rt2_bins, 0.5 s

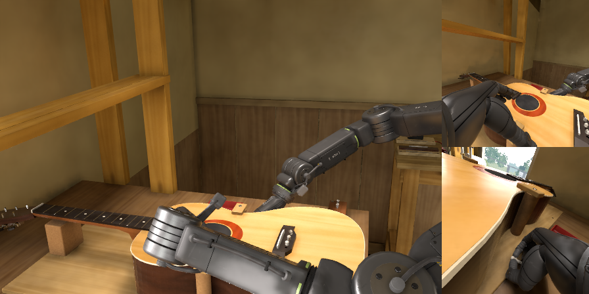R 581 -55 881, -16 32 -94, 90 44 0, 0, tips 15 29 90, 16 45 91, 5 37 58, -8 34 52, -18 33 47. L 597 270 1075, -25 -68 -68, -87 48 -16, 81, tips 13 10 103, 18 -89 104, 3 -90 105, -11 -90 102, -24 -88 86. Base. Camera 279 904 1479, 38 -87 -32, -92 -39 -4

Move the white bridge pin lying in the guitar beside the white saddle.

0 127 128 139 128 128 128 255 128 128 128 128 128 128 128 128 128 128 128 128 128 128 128 128 128 128 128 128 128 0 128 128 128 128 128 128 128 128 128 128 128 128 128 128 128 128 128 128
